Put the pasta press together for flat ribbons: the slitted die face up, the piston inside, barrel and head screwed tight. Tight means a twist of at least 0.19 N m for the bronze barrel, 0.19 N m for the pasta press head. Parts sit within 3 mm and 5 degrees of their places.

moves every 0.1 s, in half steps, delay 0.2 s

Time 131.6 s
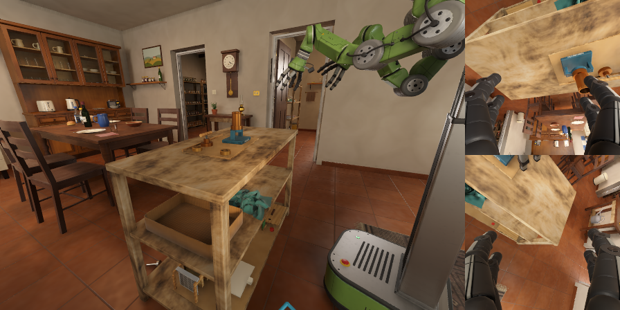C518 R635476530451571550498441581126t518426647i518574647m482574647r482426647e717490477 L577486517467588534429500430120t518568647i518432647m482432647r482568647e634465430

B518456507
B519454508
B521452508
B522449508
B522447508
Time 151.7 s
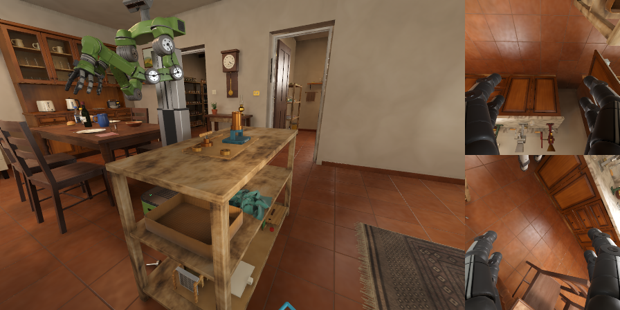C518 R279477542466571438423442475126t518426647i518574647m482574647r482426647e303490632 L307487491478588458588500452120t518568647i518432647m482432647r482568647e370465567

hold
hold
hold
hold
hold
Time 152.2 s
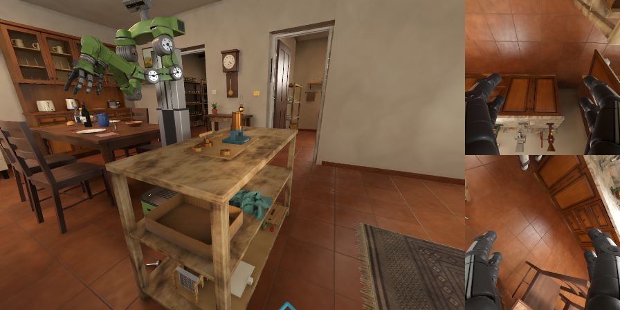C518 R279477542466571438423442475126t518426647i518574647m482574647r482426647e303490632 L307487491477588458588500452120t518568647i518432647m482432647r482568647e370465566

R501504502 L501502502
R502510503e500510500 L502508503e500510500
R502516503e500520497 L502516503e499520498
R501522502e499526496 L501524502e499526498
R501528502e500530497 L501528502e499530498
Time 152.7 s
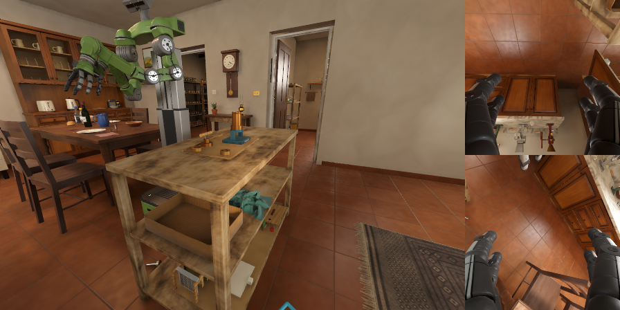C518 R278478542466571438423442475126t518426647i518574647m482574647r482426647e303491632 L307488491477588458588500452120t518568647i518432647m482432647r482568647e370466567

R501534502e500536500 L501534502e500534500
R501540502e501538502 L501540502e500540500
R501544502e501542504 L501544502e500542500
R501548502e501544504 L501548502e501544502
R501548502e501544504 L501546502e501544502
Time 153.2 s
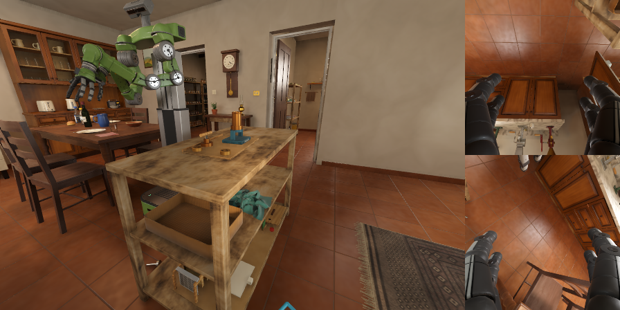C518 R278488542466571438423442475126t518426647i518574647m482574647r482426647e303502632 L307499491478588458588500452120t518568647i518432647m482432647r482568647e370477567

R501542502e500544500 L501540502e500544500
R501540504e499544498 L501540502e499544498
R501542502e500544500 L501542502e500544500
R501544502e500544500 L500544503e500544500
R501542502e499544498 L500542503e500544500
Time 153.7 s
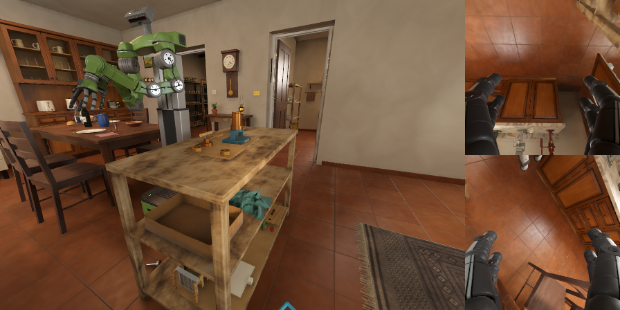C518 R278500542466571438423442475126t518426647i518574647m482574647r482426647e303512633 L307510491477588458588500452120t518568647i518432647m482432647r482568647e370487567

R501540502e499544498 L501540502e500542500
R501542502e500542500 L501540502e500542500
R501540502e500542500 L502540503e500542500
R501540502e500542500 L501540502e500542500
R501540502e499542498 L501540502e499542498
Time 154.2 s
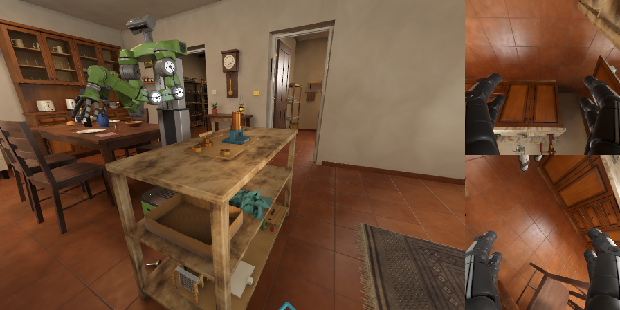C518 R278512542466571438423442475126t518426647i518574647m482574647r482426647e303524633 L307522491478588458588500452120t518568647i518432647m482432647r482568647e370499567

R501542502e500544500 L501542502e500544500
R501540502e499544498 L501540502e500542500
R501542502e500542500 L501542502e500542500
R501542502e500542500 L501540502e500542500
R501540502e499542498 L501540502e499542498
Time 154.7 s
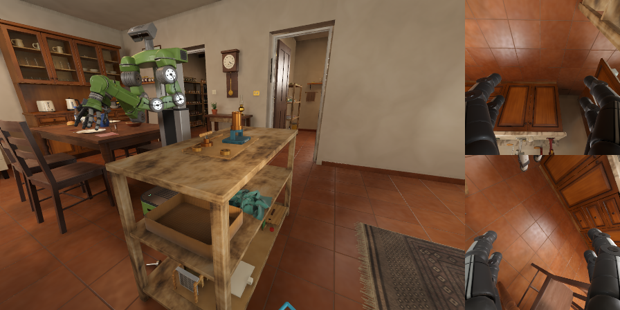C518 R278524542466571438423442475126t518426647i518574647m482574647r482426647e303536633 L307534491477588458588500452120t518568647i518432647m482432647r482568647e370510567

R501540502e500542500 L501540502e500542500
R501540502e500542500 L501540502e500542500
R501542502e500542500 L501542502e500542500
R501540502e500542500 L501540502e500542500
R501540502e500542500 L501540502e500542500
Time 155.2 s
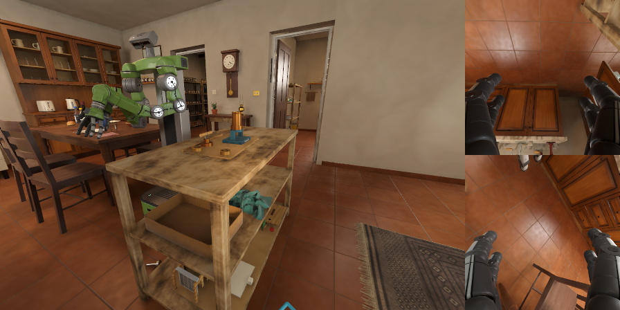C518 R278535542466571438423442475126t518426647i518574647m482574647r482426647e303547633 L307545491478588458588500452120t518568647i518432647m482432647r482568647e370522567

R501538502e499542498 L501538502e499540498
R501540502e500542500 L501540502e500540500
R501538502e500540500 L501538502e499540498
R501538502e500540500 L501538502e499540498
R501540502e500540500 L501538502e500540500
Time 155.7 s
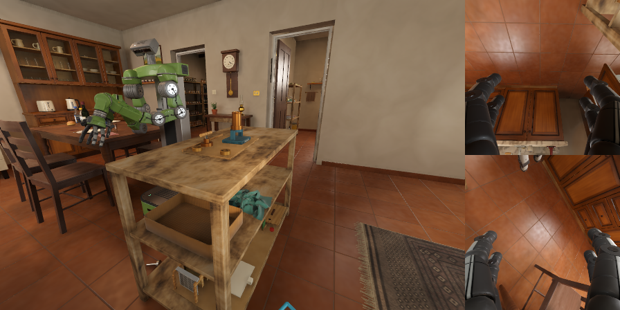C518 R279547542466571438423442475126t518426647i518574647m482574647r482426647e303559633 L307557491477588458588500452120t518568647i518432647m482432647r482568647e370533567

R501538502e500540500 L501538502e500540500
R501536502e499540498 L501538502e499538498
R501538502e500540500 L501538502e500540500
R501540502e500540500 L501538502e500540500
R501538502e500540500 L501538502e499540498
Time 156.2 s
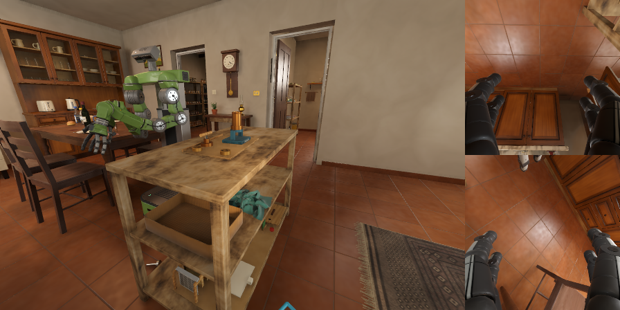C518 R279558542466571438423442475126t518426647i518574647m482574647r482426647e303572633 L307569491478588458588500452120t518568647i518432647m482432647r482568647e370547567

R501536502e499540498 L500538500e499538498
R501540502e500540500 L500538500e500538500
R501540502e500540500 L501538502e500540500
R500536503e500538497 L501536502e499540498
R501530502e500536493 L501530502e499536498
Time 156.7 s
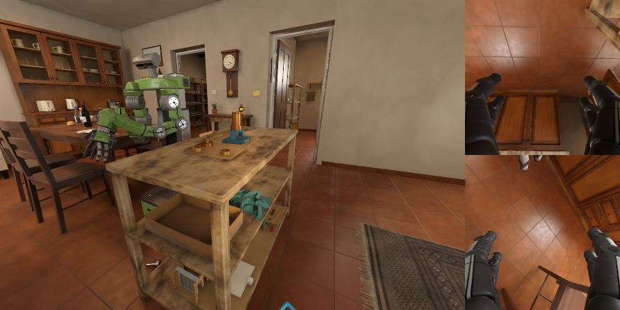C518 R279570542466571438423442475126t518426647i518574647m482574647r482426647e303583633 L307580491477588458588500452120t518568647i518432647m482432647r482568647e370557567

R500522500e500532490 L501522502e498530497
R500516500e500522493 L501516502e499522498
R501512502e500512500 L501512502e499512498
hold
hold
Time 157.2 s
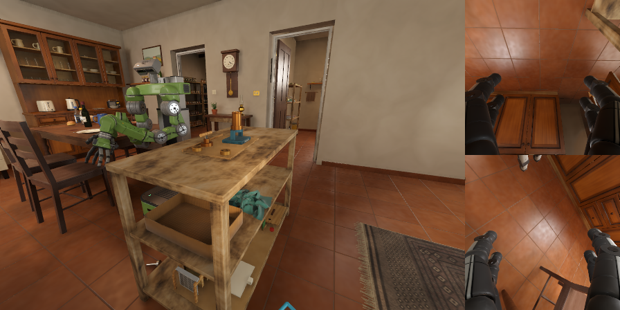C518 R278576542466571438423442475126t518426647i518574647m482574647r482426647e303590631 L307586491477588458588500452120t518568647i518432647m482432647r482568647e370564566

hold
hold
Re500502500 Le500502500
R501506502e500508500 L500506500e499508498
R501514502e500516500 L500514500e499516498
R500522500e499524498 L501522502e500522500
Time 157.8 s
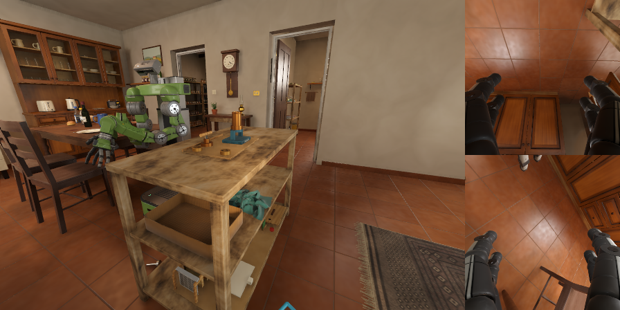C518 R279577542466571438423442475126t518426647i518574647m482574647r482426647e303590632 L307587491477588458588500452120t518568647i518432647m482432647r482568647e370565566

R500530500e500530500 L501528502e501528502
R501538502e501534504 L501536502e501534502
R501544502e500538507 L501544502e501540502
R501542502e501538504 L501544502e500540500
R501536502e500538500 L501538502e500538500
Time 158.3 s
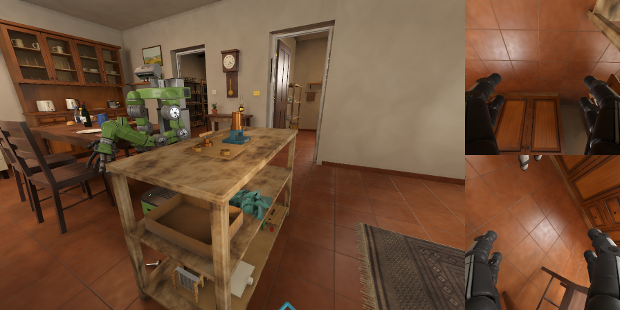C518 R279586542466571438423442475126t518426647i518574647m482574647r482426647e303597632 L307595491478588458588500452120t518568647i518432647m482432647r482568647e370571567

R501536502e500538500 L501536502e500538500
R501538502e500538500 L500538503e500540500
R501536502e499538498 L498536501e499538498
R500536500e500538500 L500536500e499536498
R500536500e500536500 L501536502e500536500
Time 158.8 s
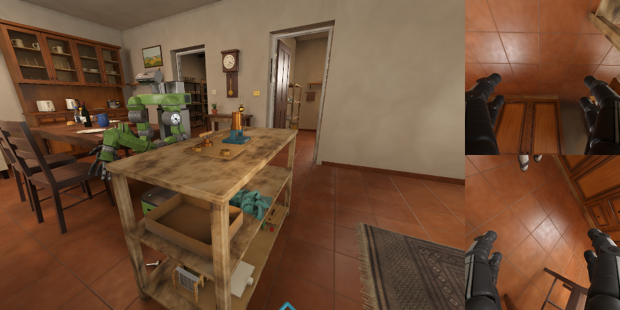C518 R279597542466571438423442475126t518426647i518574647m482574647r482426647e303610633 L307608491478588458588500452120t518568647i518432647m482432647r482568647e370584567

R500536503e500536500 L501536502e500538500
R501536502e500538500 L501534502e499538498
R501536502e499538498 L501534502e499536498
R501536502e499538498 L500536500e500536500
R501536502e500538500 L500536500e500538500
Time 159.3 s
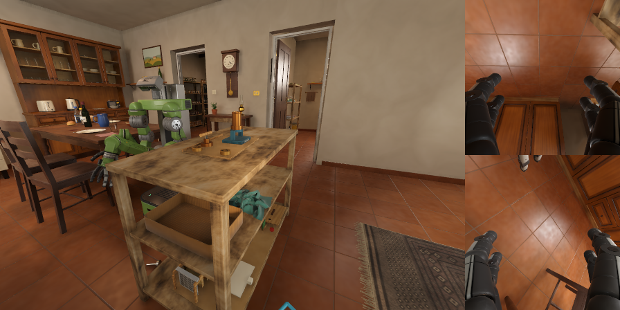C518 R279607542466571438423442475126t518426647i518574647m482574647r482426647e303618633 L307617491478588458588500452120t518568647i518432647m482432647r482568647e370593567

R500536500e500538500 L501536502e500538500
R500536500e500538500 L501538502e500538500
R501536502e500536500 L500536500e500538500
R501534502e499536498 L500534500e499536498
R501534502e499536498 L501532502e500536500
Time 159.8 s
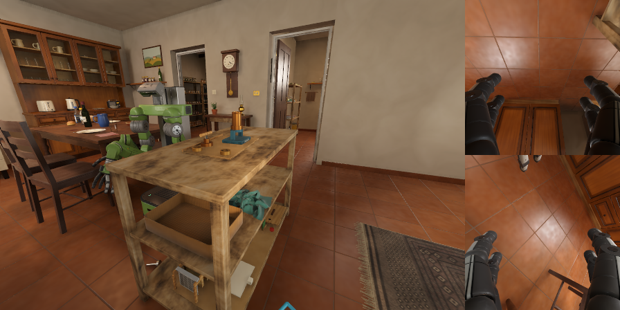C518 R279617542466571438423442475126t518426647i518574647m482574647r482426647e303628633 L307627491478588458588500452120t518568647i518432647m482432647r482568647e370603567

R500536500e500536500 L501534502e500536500
R500536500e500536500 L501536502e500536500
R501536502e500536500 L500536500e500536500
R501534502e500536500 L500534500e500536500
R501534502e500536500 L501534502e500536500
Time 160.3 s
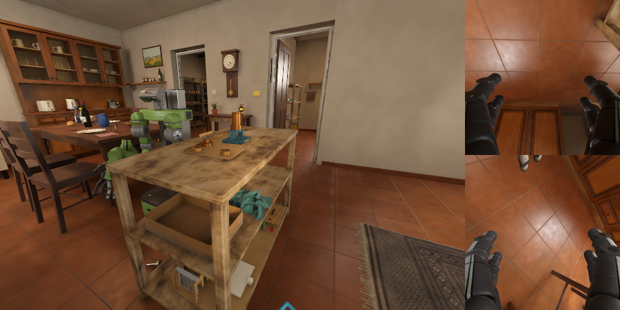C518 R279627542466571438423442475126t518426647i518574647m482574647r482426647e303638633 L307637491478588458588500452120t518568647i518432647m482432647r482568647e370613567

R500536500e500536500 L501536502e500536500
R500534500e500536500 L501534502e500536500
R501534502e500536500 L500534500e500536500
R501534502e500536500 L500534500e500536500
R500534500e499536498 L501532502e500534500
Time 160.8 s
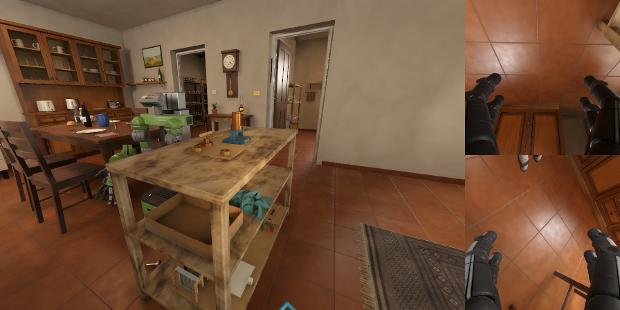C518 R279637542466571438423442475126t518426647i518574647m482574647r482426647e303648633 L307647491477588458588500452120t518568647i518432647m482432647r482568647e370623567

R500534500e499536498 L501534502e500534500
R501532502e500534500 L500534500e499536498
R501532502e500534500 L500532500e499534498
R500532500e500534500 L501532502e500534500
R500530500e500532497 L501530502e500532500
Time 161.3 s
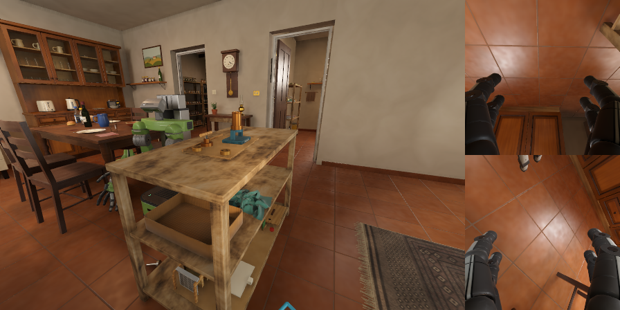C518 R279646542466571438423442475126t518426647i518574647m482574647r482426647e303658633 L307657491477588458588500452120t518568647i518432647m482432647r482568647e370633567

R501524502e501530494 L500522500e499528498
R501514502e500524490 L500514500e496522498
R500506500 L501506502
Re500504500 Le497504500
R501500502
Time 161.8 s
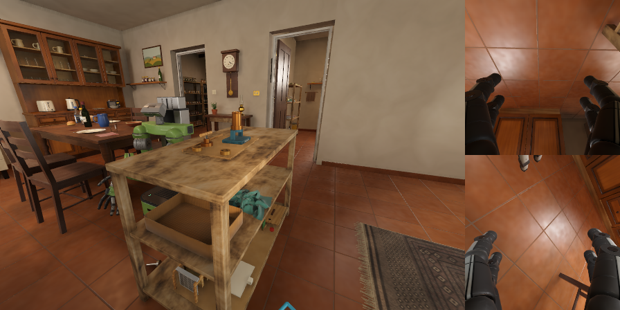C518 R279653542466571438423441475126t518426647i518574647m482574647r482426647e303666631 L307663491478588458588500452120t518568647i518432647m482432647r482568647e370641566

hold
L500500500
L500502500t500499500
L510518497504490502500t500493500i500506500m500506500r500494500
L524540492512474506500t500488500i500511500m500511500r500489500e506516498
L538564487519460509500i500511500m500511500r500489500e510522497
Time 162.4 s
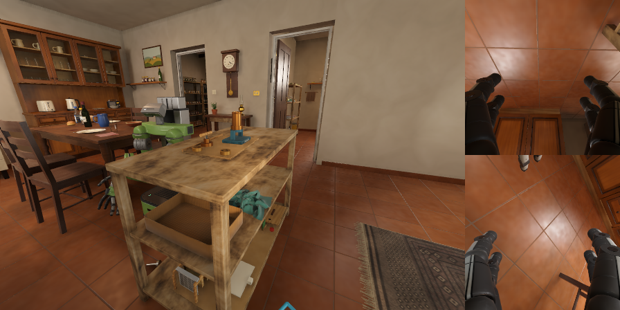C518 R279653542466571438423442475126t518426647i518574647m482574647r482426647e303666631 L307664491478588458588500453119t518567647i518432647m482432647r482568647e370641566

L549582482520452510500t500493499i500510499m500511499r500490499e516522498
Re501494504 L556590481522446509500t500496500i500510500m500511500r500490500e516520498
L557592483520442507500t500496500i500511500m500511500r500489500
L555590484519440506500t500495500i500512500m500512500r500488500
L556588486519436506500t500493500i500511500m500512500r500489500
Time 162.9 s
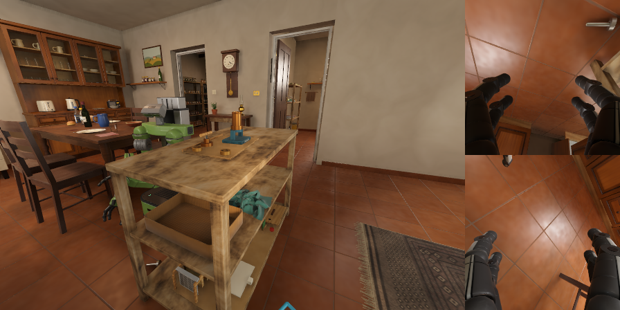C518 R279653542466571438423442475126t518426647i518574647m482574647r482426647e303667631 L318682487485593466599512489092t518554647i518447647m482447647r482553647e373646566

L558582487518434504500t500492500i500512500m500512500r500489500
L557578490517434503500t500491500i500512500m500512500r500488500
L554568492513434500500t500491500i500506500m500505500r500490500
L552564496512432499500t500492500i500505500m500505500r500495500
L552558499510432497500t500489500i500504500m500503500r500496500
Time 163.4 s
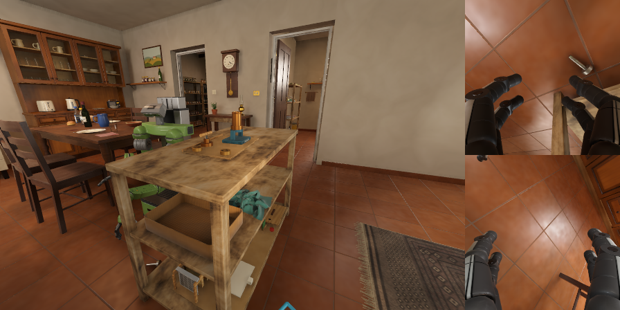C518 R279653542466571438423442475126t518426647i518574647m482574647r482426647e303666632 L334706483498598479586513550065t518544647i518464647m482464647r482537647e375649562

L556556501509432496500t500495499i500510498m500510498r500491498
L560560503508434494500t500499500i500501500m500501500r500499500
L567566503507434492500t500497500i500499500m500499500
L560566503504442492500t500489498i500513497m500512497r500488497
L542558503502458493500t500499500i500499500m500499500r500501500
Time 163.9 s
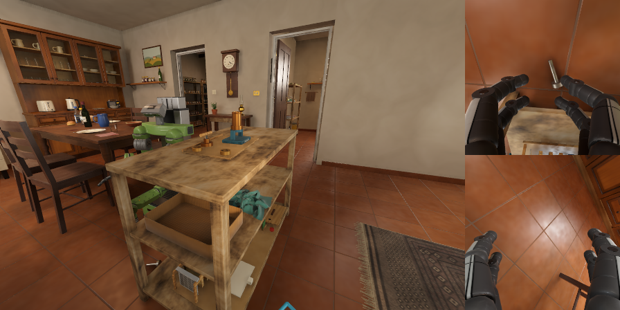C518 R279653542466571438423442475126t518426647i518574647m482574647r482426647e303666632 L349723484510599492539503592045t518534646i518473646m482473646r482527646e376650557

L527552503499476496500t500500501
L513546500t500503501
L503530500
L500510500
L498500501500500500500
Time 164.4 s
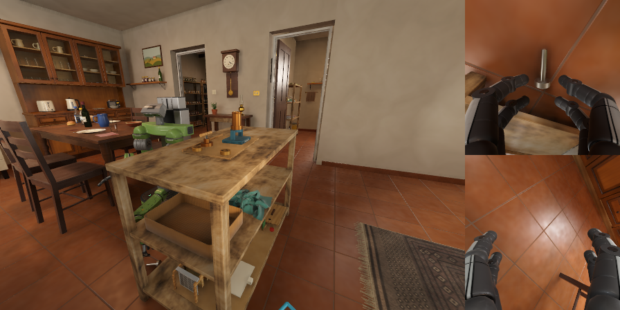C518 R279653542466571438423442475126t518426647i518574647m482574647r482426647e303666632 L360739484517599499505500600043t518530647i518471646m482471646r482528646e376653553

hold
L500500500t500499500i500501500m500501500r500499500
L501514502t500498500i500503500m500502500r500497500
L504532502500502500500t500491498i500513497m500512497r500487497
L504546502500504500500t500498500i500502500m500502500r500498500
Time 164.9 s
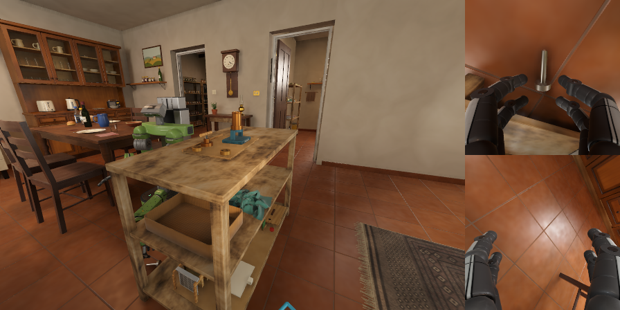C518 R279653542466571438423442475126t518426647i518574647m482574647r482426647e303666632 L360741484517599499506500600043t518530646i518470646m482471646r482529646e376654552

L505552504498504501500r500501501
L505546504498504501500
L504540502
L503524500499502498500r500501500
hold
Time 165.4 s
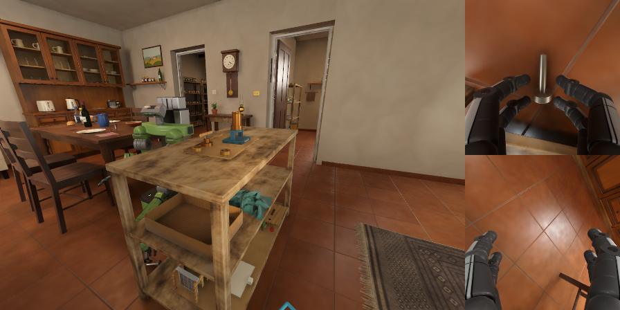C518 R279653542466571438423442475126t518426647i518574647m482574647r482426647e303666632 L361754485517599499509500600037t518527646i518474646m482474646r482526647e375657549

hold
hold
hold
L500500500
L499498498
L496496498
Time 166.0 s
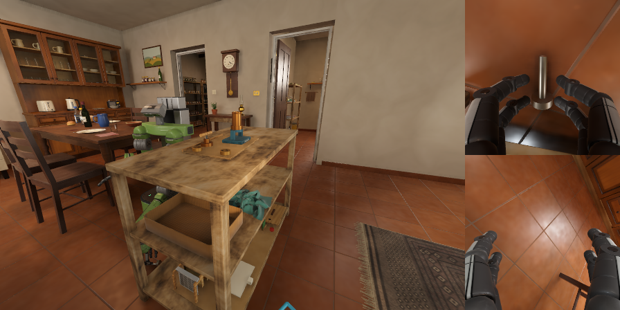C518 R279653542466571438423442475126t518426647i518574647m482574647r482426647e303666632 L361756485518598499509500600037t518527646i518473646m482473646r482527647e375657549

L496496498
hold
hold
hold
L494516502
L488532504500498503500
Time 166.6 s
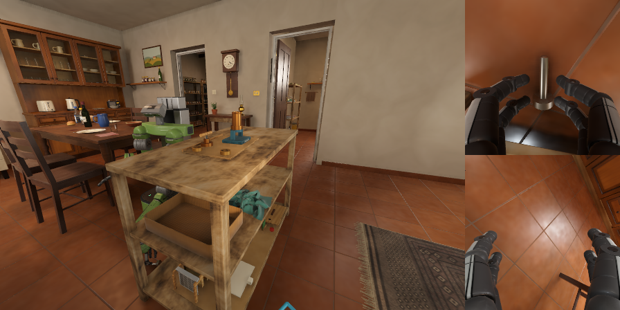C518 R279653542466571438423442475126t518426647i518574647m482574647r482426647e303666632 L361756485518598498509500600037t518527646i518473646m482473646r482527647e375657549

L487534502
L490528500500498500500
L494522502
L498516501
L500514500
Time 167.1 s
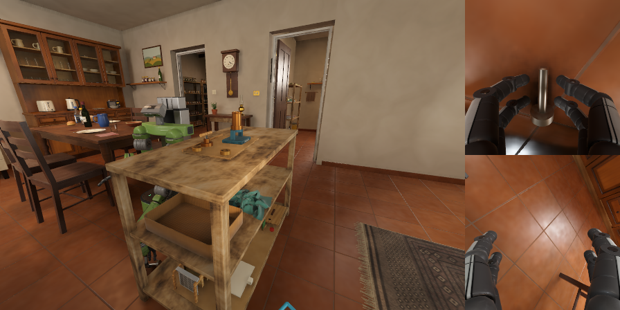C518 R279653542466571438423442475126t518426647i518574647m482574647r482426647e303666632 L358763485517599499508500600037t518527646i518473646m482473646r482527647e372658544

L499512498
hold
hold
L501504504t500491500i500509501m500509500r500491500
Lt500482500i500510501m500516497r500483496
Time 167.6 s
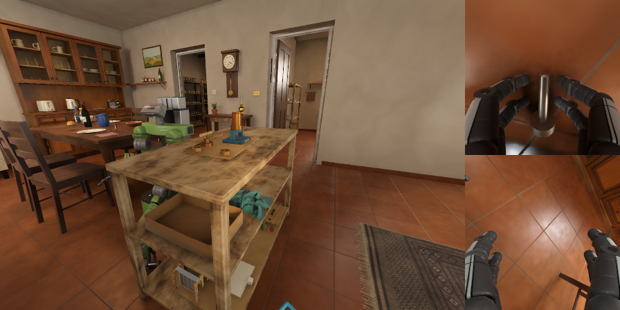C518 R279653542466571438423442475126t518426647i518574647m482574647r482426647e303666632 L358766485517599499508500600037t518528646i518474646m482473646r482527647e371657542

Lm500518494r500481494
Lm500518493r500482493
Lt500495500m500517492r500483492
Lt500493499m500517491r500483491
Lt500491499m500517492
